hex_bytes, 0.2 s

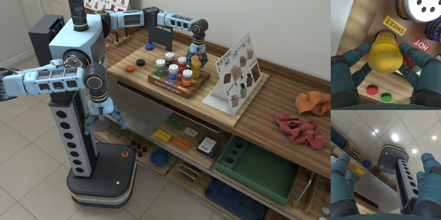R -209 713 693, 0 100 0, -97 0 -23, 112, tips 19 -66 131, 19 66 131, -19 66 131, -19 -66 131. L 190 821 1292, 1 100 0, -100 1 4, 44, tips 20 28 130, 19 -32 131, -19 -30 131, -19 27 130. Base. Camera 966, 1 67 74, 100 -2 0

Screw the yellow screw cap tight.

8007F28028008008000008008008008008008008008008008008008007FC7F48098008008008CD80281A8008007D77FF8007D77FF80081B800800800800
